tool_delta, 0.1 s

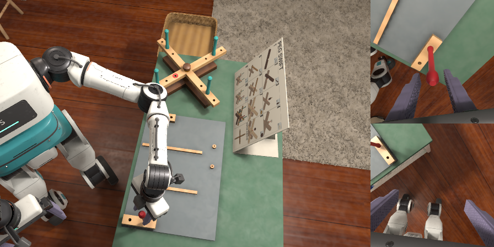R -371 844 124, 0 100 0, -78 0 -63, 128. L -117 1004 202, -24 96 -17, 57 0 -82, 45. Base. Camera 1172, 2 88 47, 100 -2 0

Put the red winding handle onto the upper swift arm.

L501500503500500500500
